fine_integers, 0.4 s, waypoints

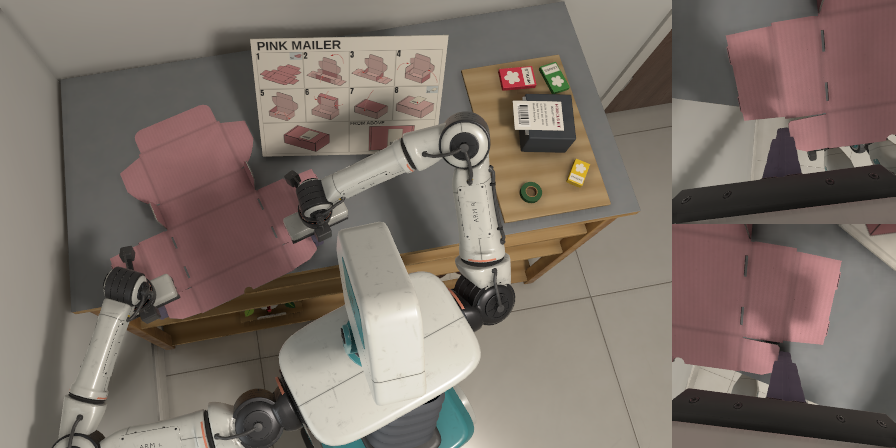R 355 -33 15, 0 0 -100, -3 -100 0, 0. L 367 350 12, 0 0 -100, -3 -100 0, 0. Base. Camera -39 131 1373, 28 -15 -95, -47 -88 0
35543,-3311,1529,-31365,466,74,0,36659,34953,1174,-31383,459,-33,0,0,0,0

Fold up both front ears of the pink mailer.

35570,-2896,2450,-31396,336,84,9,36641,34544,2275,-31377,458,-22,23,-15,-5,0
